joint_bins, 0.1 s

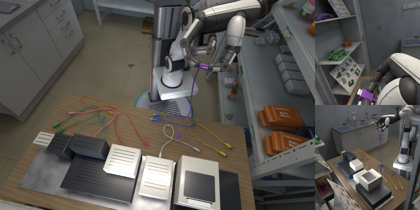R joints -9 9 51 -107 126 72, 589 -161 545, 60 -40 -69, -47 -88 11, 4, tips 25 49 154, 25 84 156, 9 64 89, -14 61 79, -31 59 72. Torso joints 343. Base. Camera 844 -350 810, -54 18 -82, 23 97 5

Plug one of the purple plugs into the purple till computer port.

126 129 128 127 128 132 0 128 128 128 128 128 128 128 128 128 128 128 128 128 128 128 128 128 128 128
